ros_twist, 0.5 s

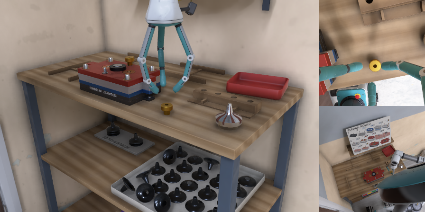R 480 -195 69, 0 0 -100, -57 -82 0, 39, tips 0 -26 199, 23 13 200, -22 13 200. Base. Camera 12 -693 311, 62 68 -39, 74 -68 -2

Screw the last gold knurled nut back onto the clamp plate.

twist: {linear: {x: -0.002, y: -0.006, z: -0.020}, angular: {x: 0.01, y: 0.00, z: 0.23}}
gripper: {position: 0.039}
thumb: {thumb_x: 0.000, thumb_y: 0.000, thumb_z: 0.000}
index: {index_x: 0.000, index_y: 0.000, index_z: 0.000}
middle: {middle_x: 0.000, middle_y: 0.000, middle_z: 0.000}
cmd_vel: {linear: {x: 0.000, y: 0.000}, angular: {z: 0.000}}
